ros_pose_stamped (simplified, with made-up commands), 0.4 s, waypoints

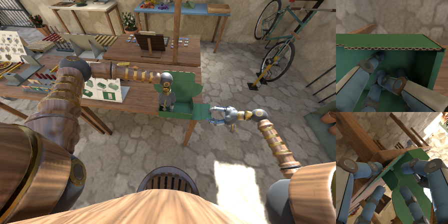R 577 -251 848, 22 86 -46, 12 45 89, 56, tips 0 -39 179, 37 0 178, 0 37 178, -36 0 178. L 622 64 831, 1 -3 -100, -69 72 -3, 0, tips 0 -26 162, 32 -5 190, -1 -35 190, -29 -2 189. Base. Camera 104 6 1542, 56 6 -83, 10 -99 0
right_pose: {position: {x: 0.5770, y: -0.2511, z: 0.8482}, orientation: {x: 0.109, y: 0.848, z: 0.514, w: 0.065}}
right_gripper: {position: 0.0564}
right_thumb: {thumb_x: 0.0000, thumb_y: -0.0387, thumb_z: 0.1786}
right_index: {index_x: 0.0375, index_y: -0.0001, index_z: 0.1778}
right_middle: {middle_x: 0.0000, middle_y: 0.0373, middle_z: 0.1778}
right_ring: {ring_x: -0.0365, ring_y: 0.0002, ring_z: 0.1779}
left_pose: {position: {x: 0.6215, y: 0.0635, z: 0.8311}, orientation: {x: -0.374, y: 0.927, z: -0.016, w: 0.001}}
left_gripper: {position: 0.0000}
left_thumb: {thumb_x: 0.0000, thumb_y: -0.0263, thumb_z: 0.1616}
left_index: {index_x: 0.0324, index_y: -0.0053, index_z: 0.1897}
left_middle: {middle_x: -0.0006, middle_y: -0.0352, middle_z: 0.1903}
left_ring: {ring_x: -0.0291, ring_y: -0.0024, ring_z: 0.1890}
base: {forward: 0.0000, left: 0.0000, turn_left: 0.000}

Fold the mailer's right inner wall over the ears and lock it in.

right_pose: {position: {x: 0.5766, y: -0.2388, z: 0.9085}, orientation: {x: 0.059, y: 0.806, z: 0.587, w: 0.040}}
right_gripper: {position: 0.0604}
right_thumb: {thumb_x: 0.0000, thumb_y: -0.0397, thumb_z: 0.1787}
right_index: {index_x: 0.0399, index_y: -0.0001, index_z: 0.1787}
right_middle: {middle_x: 0.0000, middle_y: 0.0397, middle_z: 0.1787}
right_ring: {ring_x: -0.0400, ring_y: 0.0002, ring_z: 0.1789}
left_pose: {position: {x: 0.6191, y: 0.0631, z: 0.8185}, orientation: {x: -0.371, y: 0.928, z: -0.017, w: -0.008}}
left_thumb: {thumb_x: 0.0000, thumb_y: -0.0279, thumb_z: 0.1601}
left_index: {index_x: 0.0324, index_y: -0.0061, index_z: 0.1895}
left_middle: {middle_x: -0.0006, middle_y: -0.0317, middle_z: 0.1896}
left_ring: {ring_x: -0.0353, ring_y: -0.0054, ring_z: 0.1899}
base: {forward: -0.0003, left: -0.0002, turn_left: 0.000}
